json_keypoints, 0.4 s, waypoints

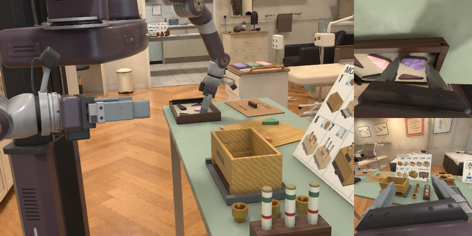R 202 -337 279, 87 49 -7, 49 -86 13, 94. L 264 564 33, -32 0 -95, 0 -100 0, 69. Base. Camera 361 -947 430, -13 95 -27, 99 12 -5
{"right": {"points": [97.4, -396.0, 287.5, 173.5, -288.3, 271.7, 229.9, -386.3, 286.6]}, "left": {"points": [303.2, 563.7, 146.2, 264.5, 519.6, 32.4, 264.4, 608.5, 32.7]}, "base": [0.0, 0.0, 0.000]}

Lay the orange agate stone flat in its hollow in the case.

{"right": {"points": [97.5, -395.9, 287.5, 173.7, -288.2, 271.7, 230.0, -386.2, 286.6]}, "left": {"points": [302.4, 563.4, 157.4, 263.9, 519.3, 43.5, 263.8, 608.2, 43.9]}, "base": [0.0, -0.1, 0.000]}
